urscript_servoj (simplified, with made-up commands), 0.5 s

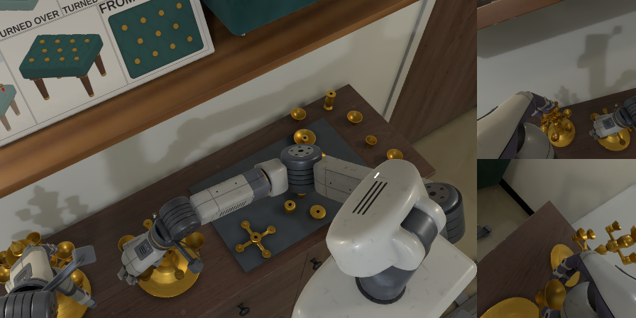R joints 62 -1 -77 85 51 -62 -2, 484 210 147, 18 -3 -98, 18 98 0, 36, tips 15 20 124, 24 70 125, 6 72 125, -10 43 55, -22 42 51. L joints 85 84 -34 113 105 -96 41, 400 361 521, 0 -34 -94, -100 0 0, 96, tips 15 12 123, 21 -106 124, 4 -106 125, -13 -107 122, -28 -104 102. Torso joints 749. Base. Camera -28 391 1351, 41 -39 -83, -68 -73 1
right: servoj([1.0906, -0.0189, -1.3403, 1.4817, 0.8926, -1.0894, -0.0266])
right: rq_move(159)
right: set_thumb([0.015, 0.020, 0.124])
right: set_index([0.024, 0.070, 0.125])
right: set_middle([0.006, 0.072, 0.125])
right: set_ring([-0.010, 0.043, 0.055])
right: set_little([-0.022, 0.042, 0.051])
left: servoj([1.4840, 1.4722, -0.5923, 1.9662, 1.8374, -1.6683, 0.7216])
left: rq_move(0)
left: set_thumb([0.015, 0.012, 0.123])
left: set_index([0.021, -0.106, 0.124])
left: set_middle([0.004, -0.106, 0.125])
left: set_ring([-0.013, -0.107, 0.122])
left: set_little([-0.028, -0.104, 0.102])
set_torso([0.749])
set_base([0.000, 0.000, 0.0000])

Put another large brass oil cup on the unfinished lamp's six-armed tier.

right: rq_move(97)
right: set_thumb([0.015, 0.009, 0.124])
right: set_index([0.024, 0.084, 0.125])
right: set_middle([0.006, 0.083, 0.125])
right: set_ring([-0.010, 0.042, 0.060])
right: set_little([-0.022, 0.041, 0.055])
set_base([0.000, 0.000, 0.0001])
